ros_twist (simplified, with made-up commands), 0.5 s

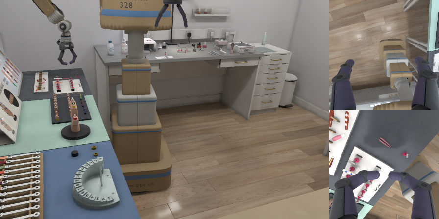R -4 -421 868, 0 0 -100, -65 76 0, 16, tips 0 -17 130, 0 16 130. L 386 135 1186, 0 0 -100, 0 -100 0, 126, tips 0 75 146, 0 -74 147. Base. Camera 1801 -176 1412, -88 19 -43, 18 98 5

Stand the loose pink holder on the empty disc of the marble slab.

right_twist: {linear: {x: 0.000, y: 0.000, z: 0.000}, angular: {x: 0.00, y: 0.00, z: 0.00}}
right_gripper: {position: 0.123}
right_thumb: {thumb_x: 0.000, thumb_y: -0.106, thumb_z: 0.033}
right_index: {index_x: 0.000, index_y: 0.114, index_z: 0.033}
left_twist: {linear: {x: 0.000, y: 0.000, z: 0.000}, angular: {x: 0.00, y: 0.00, z: 0.00}}
left_gripper: {position: 0.126}
left_thumb: {thumb_x: 0.000, thumb_y: 0.000, thumb_z: 0.000}
left_index: {index_x: 0.000, index_y: 0.000, index_z: 0.000}
cmd_vel: {linear: {x: 0.000, y: 0.001}, angular: {z: 0.000}}
